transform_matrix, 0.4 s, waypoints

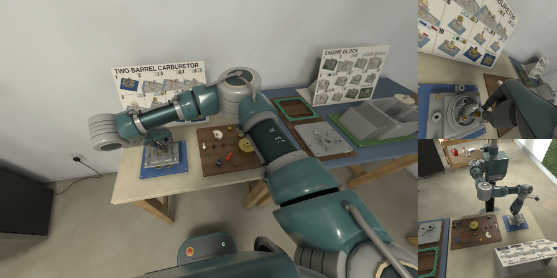R 458 105 110, -5 -11 -99, 77 -64 3, 0, tips 12 42 124, 16 56 126, 7 44 67, -10 41 60, -21 41 54. Base. Head -10 52. Camera 129 -13 552, 60 -11 -79, -17 -98 0
matrix: 0.638 0.768 -0.054 0.458 0.761 -0.639 -0.115 0.105 -0.123 0.032 -0.992 0.110; gripper: 0.000; thumb: 0.012 0.042 0.124; index: 0.016 0.056 0.126; middle: 0.007 0.044 0.067; ring: -0.010 0.041 0.060; little: -0.021 0.041 0.054
base: 0.000 0.000 0.000
head: -0.175 0.908

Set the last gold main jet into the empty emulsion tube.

matrix: 0.330 0.944 -0.011 0.465 0.936 -0.328 -0.131 -0.014 -0.127 0.033 -0.991 0.106; gripper: 0.010; thumb: 0.015 0.030 0.124; index: 0.015 0.065 0.126; middle: 0.007 0.044 0.071; ring: -0.010 0.040 0.065; little: -0.022 0.041 0.058
